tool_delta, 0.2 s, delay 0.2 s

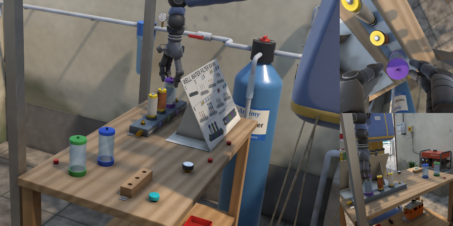R 58 633 2126, 0 100 1, -48 -1 88, 64, tips 0 -44 177, 15 42 178, -15 43 178. Base. Camera 798, 3 35 94, 100 -8 0

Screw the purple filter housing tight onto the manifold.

R497502500500501414501t500500500i500500500m500500500 B500500500
